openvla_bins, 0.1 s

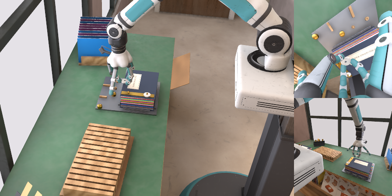R -110 -79 1663, 4 79 61, 100 -3 -3, 28, tips 0 -7 147, 112 -36 129, 17 25 148, -16 24 149, -112 -36 130. Base. Camera 1076, 6 -79 -61

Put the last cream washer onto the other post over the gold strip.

131 132 120 129 125 127 21 128 128 128 128 128 128 128 128 128 128 128 128 128 128 128 128 128 128
